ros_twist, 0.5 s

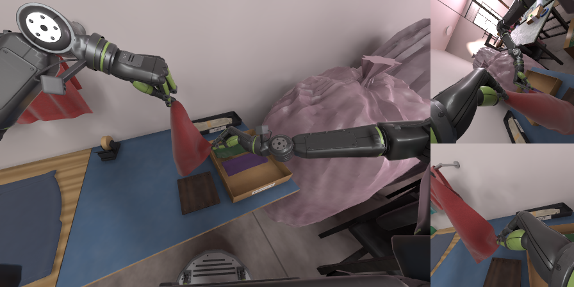R 459 -18 1042, -6 86 -50, 98 14 12, 0, tips 14 41 126, 17 50 125, 7 45 63, -10 43 56, -22 42 51. L 451 95 1225, 29 -32 -90, 16 94 -29, 0, tips 8 -51 122, 19 -39 121, 6 -46 63, -10 -43 56, -22 -41 51. Base. Head -3 46. Camera 104 -4 1423, 69 -4 -72, -5 -100 0

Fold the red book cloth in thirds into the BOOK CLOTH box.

right_twist: {linear: {x: 0.028, y: -0.101, z: 0.058}, angular: {x: -0.33, y: -0.15, z: 0.04}}
right_gripper: {position: 0.000}
right_thumb: {thumb_x: 0.000, thumb_y: 0.000, thumb_z: 0.000}
right_index: {index_x: 0.000, index_y: 0.000, index_z: 0.000}
right_middle: {middle_x: 0.000, middle_y: 0.000, middle_z: 0.000}
right_ring: {ring_x: 0.000, ring_y: 0.000, ring_z: 0.000}
right_little: {little_x: 0.000, little_y: 0.000, little_z: 0.000}
left_twist: {linear: {x: 0.002, y: -0.049, z: 0.002}, angular: {x: -0.18, y: 0.17, z: 0.59}}
left_gripper: {position: 0.000}
left_thumb: {thumb_x: 0.000, thumb_y: 0.000, thumb_z: 0.000}
left_index: {index_x: 0.000, index_y: 0.000, index_z: 0.000}
left_middle: {middle_x: 0.000, middle_y: 0.000, middle_z: 0.000}
left_ring: {ring_x: 0.000, ring_y: 0.000, ring_z: 0.000}
left_little: {little_x: 0.000, little_y: 0.000, little_z: 0.000}
cmd_vel: {linear: {x: 0.000, y: 0.000}, angular: {z: 0.000}}
head: {pan: 0.00, tilt: 0.00}
